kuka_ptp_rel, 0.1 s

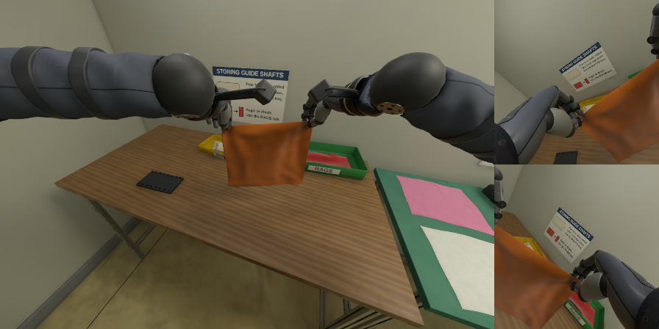R joints 104 53 -71 121 59 -78 61, 547 -163 1197, 41 9 -91, 90 12 42, 0, tips 18 44 122, 21 58 125, 4 56 125, -13 53 122, -27 55 109. L joints 128 32 -98 118 62 -80 91, 534 54 1197, 42 -4 -91, -91 0 -42, 0, tips 16 -44 122, 21 -57 126, 4 -54 124, -13 -52 122, -28 -54 109. Torso joints 657. Base. Head 0 38. Camera 137 0 1381, 79 0 -62, 0 -100 0

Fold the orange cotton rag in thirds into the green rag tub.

R: PTP_REL {A1 -0.10, A2 0.06, A3 -0.04, A4 -0.14, A5 -0.02, A6 0.17, A7 -0.12}
L: PTP_REL {A1 -0.08, A2 -0.15, A3 -0.06, A4 -0.21, A5 -0.04, A6 0.06, A7 -0.05}
SET_base({forward 1.8, left 0.0, turn_left -0.38})
